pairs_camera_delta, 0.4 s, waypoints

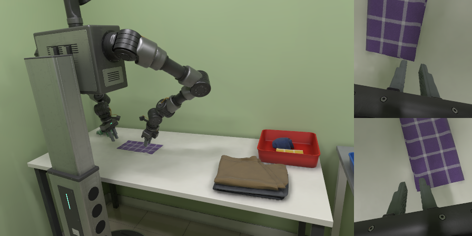R -175 147 1447, -27 74 61, 46 -46 76, 24. L -398 130 1568, 28 89 36, -46 46 -76, 24. Base. Camera 636, -8 -95 -30

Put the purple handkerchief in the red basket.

R: position x=+11 y=-17 z=+28 rotation rx=-9.4 ry=+23.4 rz=+5.1 grip=+44 | L: position x=+11 y=-8 z=-2 rotation rx=-7.1 ry=-20.2 rz=-5.2 grip=+44 | base forward=+0 left=+0 turn_left=+0.0
